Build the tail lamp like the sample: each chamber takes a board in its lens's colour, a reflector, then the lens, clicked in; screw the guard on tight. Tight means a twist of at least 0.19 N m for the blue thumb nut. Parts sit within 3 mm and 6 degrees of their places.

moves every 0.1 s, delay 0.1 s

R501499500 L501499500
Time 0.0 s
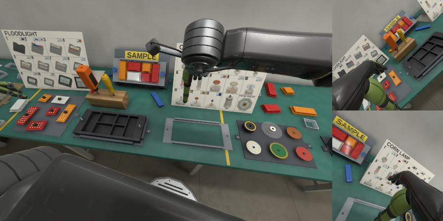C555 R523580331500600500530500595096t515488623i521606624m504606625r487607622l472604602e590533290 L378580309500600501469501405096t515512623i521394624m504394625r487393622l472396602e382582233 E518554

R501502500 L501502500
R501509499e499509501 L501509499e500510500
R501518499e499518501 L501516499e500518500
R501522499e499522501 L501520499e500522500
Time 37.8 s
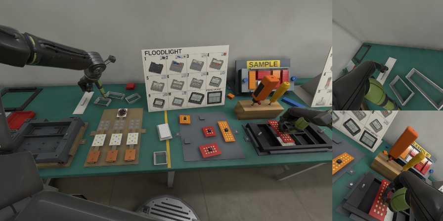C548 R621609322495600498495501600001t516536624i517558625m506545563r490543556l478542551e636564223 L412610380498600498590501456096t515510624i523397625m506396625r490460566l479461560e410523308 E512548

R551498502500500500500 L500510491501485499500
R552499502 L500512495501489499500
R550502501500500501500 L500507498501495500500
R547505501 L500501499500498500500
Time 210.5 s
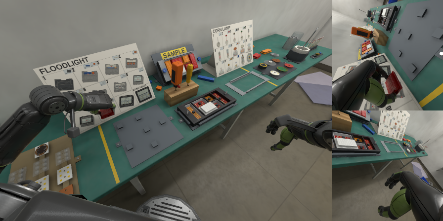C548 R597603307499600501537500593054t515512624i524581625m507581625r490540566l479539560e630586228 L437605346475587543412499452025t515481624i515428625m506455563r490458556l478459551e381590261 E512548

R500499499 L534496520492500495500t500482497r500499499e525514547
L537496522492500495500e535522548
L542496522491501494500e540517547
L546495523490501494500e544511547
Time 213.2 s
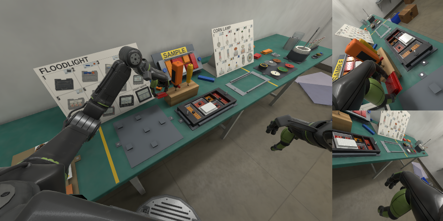C548 R597603307499600501537500593054t515512624i524581625m507581625r490540566l479539560e630586227 L494603372500600500413500451025t514482625i515428625m506455563r490457556l478459551e431593313 E512548

B500482514
B500478517
B500475520
B500472522
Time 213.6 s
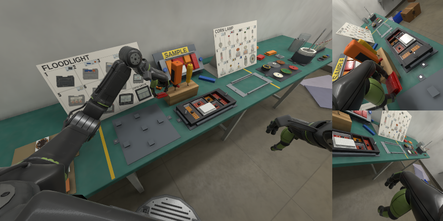C548 R597603307499600501537500593054t515512624i524581625m507581625r490540566l479539560e630586227 L494603372500600500413500451025t514481624i516428626m506455563r490457556l478459551e431593313 E512548

B501468525
B501464528
B501461530
B501459532
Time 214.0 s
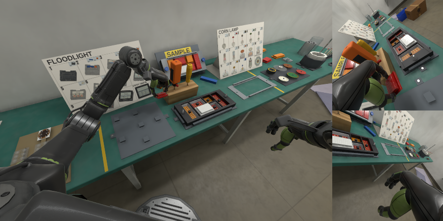C548 R597603307499600501537500593054t515512624i524581625m507581625r490540566l479539560e630586227 L494603372500600500413500451025t514481624i516428626m506455563r490457556l478459551e431593313 E512548

B501456535
Lt503482496 B501453538
B501450539
B502448541
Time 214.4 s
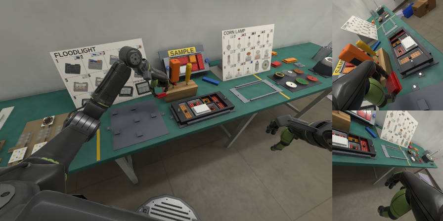C548 R597603307499600501537500593054t515512624i524581625m507581625r490540566l479539560e630586228 L494603372500600500413500451025t515481624i516428626m506455563r490457556l478459551e431593313 E512548

B502445543
R500499500 B502443545
B502441547
B502439548
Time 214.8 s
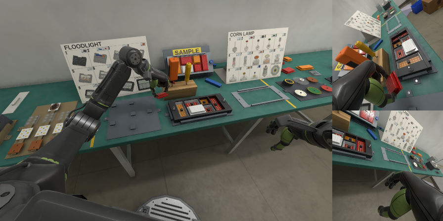C548 R597603307499600501537500593054t515512624i524581625m507581625r490540566l479539560e630586228 L494603372500600500413500451025t516481624i516428626m506455563r490457556l478459551e431593313 E512548

B502436550
B503436551
B503434552
B503434552
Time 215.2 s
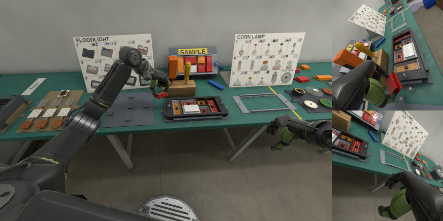C548 R597603307499600501537500593054t515512624i524581625m507581625r490540566l479539560e630586228 L494602372500600500413500451025t516481624i516428626m506455563r490457556l478459551e431593314 E512548

B503432554
B503432554
B503430554
B503431554
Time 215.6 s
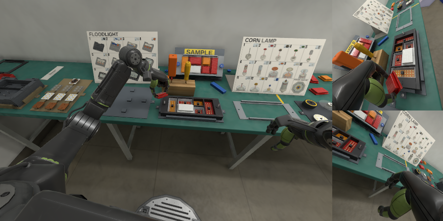C548 R597603307499600501537500593054t515512624i524581625m507581625r490540566l479539560e630586228 L494603372500600500413500451025t516481624i516428626m506455563r490457556l478459551e431593314 E512548

B503430556
B503431555
B503430555
B503430555
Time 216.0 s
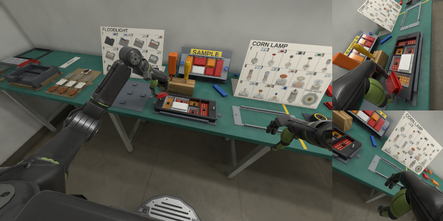C548 R597603307499600501537500593054t515512624i524581625m507581625r490540566l479539560e629586228 L494602372500600500413500451025t516481624i516428626m506455563r490457556l478459551e430593314 E512548

B503431554
B502432553
B502435552
B503436551
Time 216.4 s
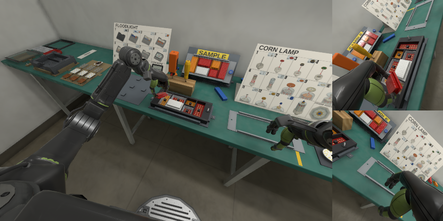C548 R597603307499600501537500593054t515512624i524581625m507581625r490540566l479539560e629586228 L494602372499600500413500451025t516481624i516428626m506455563r490457556l478459551e430593314 E512548

B503436550
B502438549
B502439548
B502442546
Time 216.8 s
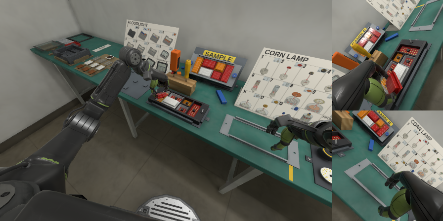C548 R597603307499600501537500593054t515512624i524581625m507581625r490540566l479539560e629586228 L494603372500600500413500451025t516481624i516428626m506455563r490457556l478459551e430593313 E512548

B502444544
B502446543
B502448541
B501451538
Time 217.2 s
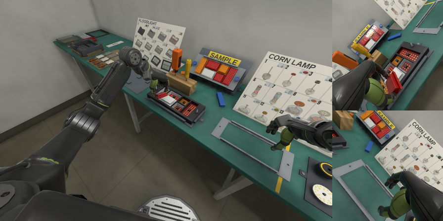C548 R597603307499600501537500593054t515512624i524581625m507581625r490540566l479539560e629586228 L494602372500600500413500451025t516481624i516428626m506455563r490457556l478459551e430593314 E512548

B501453537
B501457534
B501459532
B501463529
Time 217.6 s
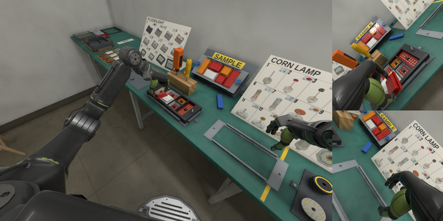C548 R597603307499600501537500593054t515512624i524581625m507581625r490540566l479539560e629586228 L494602372500600500413500451025t516481624i516428626m506455563r490457556l478459551e430593314 E512548

B501466527
B500469525
B500473522
B500476518
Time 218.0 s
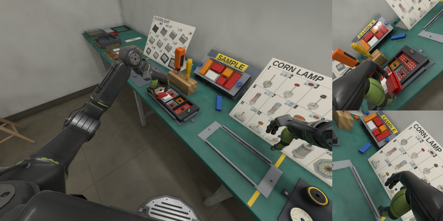C548 R597603307499600501537500593054t515512624i524581625m507581625r490540566l479539560e629586228 L494603372500600500413500451025t516481624i516428626m506455563r490457556l478459551e430593313 E512548

B500480515
B500483513
B500487511
B500490508
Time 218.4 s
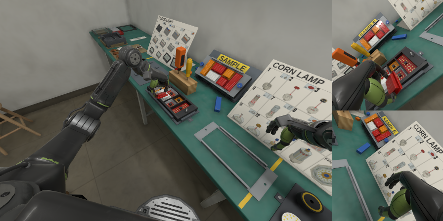C548 R596603307499600501537500593054t515512624i524581625m507581625r490540566l479539560e629586228 L494602372499600500413500451025t516481624i516428626m506455563r490457556l478459551e430593313 E512548

B500494504
hold
hold
hold
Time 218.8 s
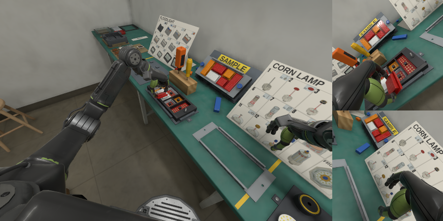C548 R596603307499600501537500593054t515512624i524581625m507581625r490540566l479539560e629586228 L494603372499600500413500451025t516481624i516428626m506455563r490457556l478459551e430593313 E512548

B504503499
B511509498
B517514497
B515512497
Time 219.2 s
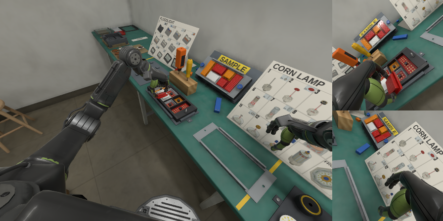C548 R597603307499600501537499593054t515512624i524581625m507581625r490540566l479539560e629586229 L494602372499600501413500451025t516481624i516428626m506455563r490457556l478459551e430593315 E512548

hold
hold
hold
hold
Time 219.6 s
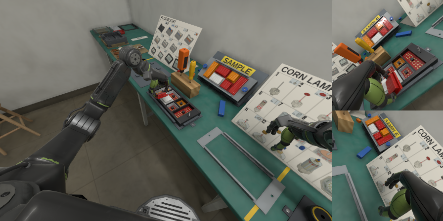C549 R597603306499600500537500593054t515512624i524581625m507581625r490540566l479539560e630586226 L494603371500600500413500451025t516481624i516428626m506455563r490457556l478459551e431593312 E512548

hold
hold
hold
hold
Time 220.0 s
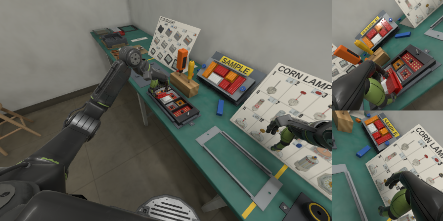C548 R597603307499600501537500593054t515512624i524581625m507581625r490540566l479539560e629586228 L494603372499600500413500451025t516481624i516428626m506455563r490457556l478459551e430593313 E512548

hold
hold
R507495491500506500500t500491500i500510500m500510500
R516491482500512500500t500487500i500514500m500514500
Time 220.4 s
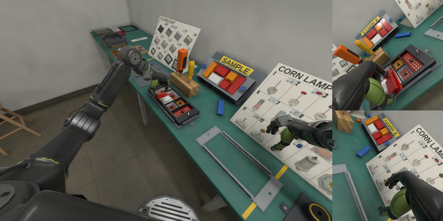C548 R597603307499600501537500593054t515512624i524581625m507581625r490540566l479539560e629586228 L494602372500600500413500451025t516481624i516428626m506455563r490457556l478459551e430593314 E512548

R522489475500516500500
R524489472500518500500
R525488471500519500500
R525489472499519500500e499495478
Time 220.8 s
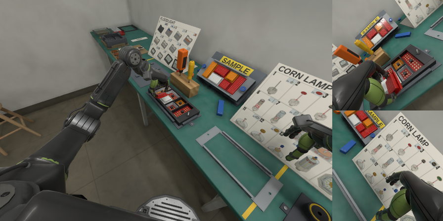C548 R606599298499600501557499582080t515500624i524595625m507595625r490540566l479539560e632579218 L494602372500600500413500451025t516481624i516428626m506455563r490457556l478459551e430593313 E512548

R525490472499519500500e498498478
R525491471499519500500e496501480
R525493470499519500500e494506480
R525496469499519499500e493507479
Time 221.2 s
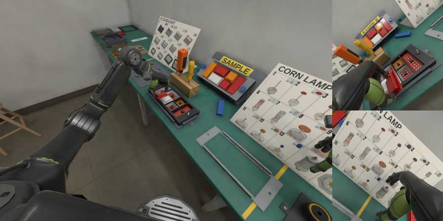C548 R617595286499600501577500563081t515499624i524595625m507595625r490540566l479539560e630580208 L494603372500600500413500451025t516481624i516428626m506455563r490457556l478459551e430593313 E512548

R523500468499519499500e492506476
R522503468499519500500e490505476
R522505468499519500500e489504474
R522508468499519500500e488502473
